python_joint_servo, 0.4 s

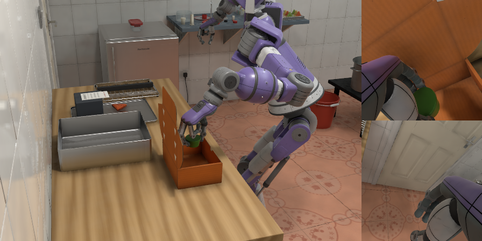R joints 26 146 -37 130 15 1 116, 384 -394 152, 0 0 -100, 100 0 0, 22, tips 15 28 124, 24 65 125, 6 65 125, -10 40 66. L joints 140 135 -93 103 71 -71 8, 184 669 113, 0 0 -100, -75 -66 0, 38, tips 15 -18 124, 24 -72 125, 6 -71 125, -10 -42 58. Torso joints 431. Base. Camera -112 1841 752, 25 -87 -43, -96 -28 0
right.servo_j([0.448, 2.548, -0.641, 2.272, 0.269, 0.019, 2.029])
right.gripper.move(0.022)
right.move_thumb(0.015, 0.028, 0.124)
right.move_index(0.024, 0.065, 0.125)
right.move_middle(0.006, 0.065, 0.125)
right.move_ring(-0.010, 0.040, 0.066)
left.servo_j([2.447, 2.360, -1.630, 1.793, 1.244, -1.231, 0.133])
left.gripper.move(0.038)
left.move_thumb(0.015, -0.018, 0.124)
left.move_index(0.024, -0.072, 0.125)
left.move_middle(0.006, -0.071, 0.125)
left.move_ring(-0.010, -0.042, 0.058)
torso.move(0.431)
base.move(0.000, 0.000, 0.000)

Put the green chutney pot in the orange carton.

right.move_thumb(0.015, 0.029, 0.124)
left.servo_j([2.450, 2.367, -1.655, 1.795, 1.232, -1.210, 0.136])
left.gripper.move(0.023)
left.move_thumb(0.014, -0.025, 0.123)
left.move_index(0.024, -0.067, 0.125)
left.move_middle(0.006, -0.067, 0.124)
left.move_ring(-0.011, -0.043, 0.058)
